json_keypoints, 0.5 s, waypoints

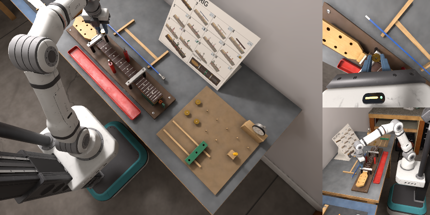R 493 321 93, 0 0 -100, 67 -74 0, 25. Camera 251 -363 891, 20 23 -95, 72 -70 -2
{"arm": {"points": [493.5, 321.9, 212.8, 478.2, 337.9, 92.8, 508.3, 305.0, 92.8]}}

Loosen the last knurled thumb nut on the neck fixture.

{"arm": {"points": [494.8, 322.1, 213.6, 484.8, 318.2, 93.6, 503.5, 326.0, 93.5]}}
